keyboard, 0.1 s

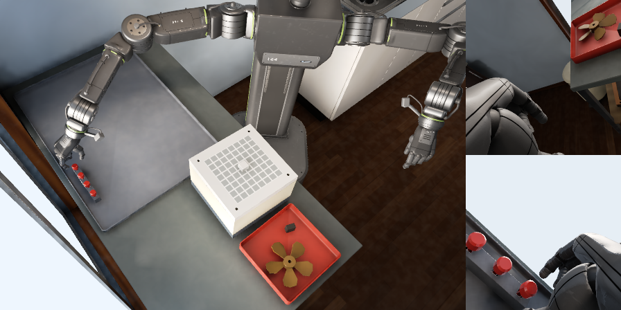R -458 1074 623, 0 100 1, -74 0 -67, 24, tips 12 14 104, 13 65 106, 5 37 62, -9 34 55, -18 33 50. L 553 931 578, 0 100 0, 30 0 95, 24, tips 12 -14 104, 12 -65 105, 6 -37 62, -8 -34 55, -18 -33 50. Base. Camera 1138, 4 85 52, 100 -5 0

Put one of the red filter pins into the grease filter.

R> a1 f1 s2 x1
